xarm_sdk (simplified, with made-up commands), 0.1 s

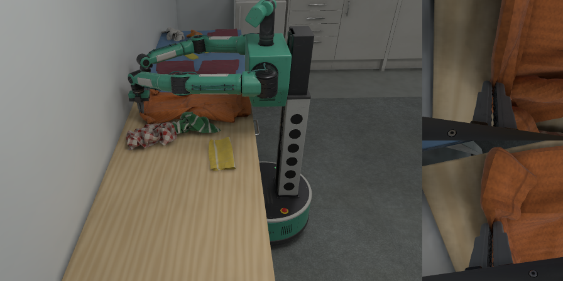R 748 -272 837, 0 1 -100, -100 1 0, 3. L 748 -40 836, 0 0 -100, -100 0 0, 4. Base. Camera 271 1819 1896, 4 -82 -57, -100 -2 -3
right.set_servo_cartesian([747.9, -272.5, 837.1, 179.8, 0.8, -90.5])
right.set_gripper_position(27)
left.set_servo_cartesian([748.1, -39.6, 836.3, -179.9, -0.3, -89.9])
left.set_gripper_position(29)
base.move(0.0, 0.0, 0.0)

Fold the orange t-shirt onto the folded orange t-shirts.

right.set_servo_cartesian([754.4, -272.4, 818.9, 180.1, 0.7, -90.4])
right.set_gripper_position(9)
left.set_servo_cartesian([755.9, -40.1, 818.1, -179.6, -0.3, -89.9])
left.set_gripper_position(10)
base.move(-0.1, 0.0, 0.0)
